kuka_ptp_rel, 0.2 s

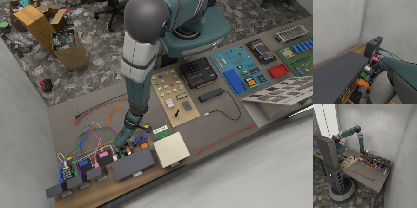R joints 54 57 117 -42 40, 405 -421 919, 48 -1 -88, 9 -99 6, 5, tips 19 33 107, 18 59 108, 6 45 62. Torso joints 801. Base. Camera 520 -355 1690, -33 18 -93, 40 92 3

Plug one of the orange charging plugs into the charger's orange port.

PTP_REL {A1 -0.38, A2 0.12, A3 -0.17, A4 0.06, A5 0.23}
GRIP(0.0)
SET_thumb({thumb_x -0.7, thumb_y -5.0, thumb_z 3.0})
SET_index({index_x -1.1, index_y 4.0, index_z 3.0})
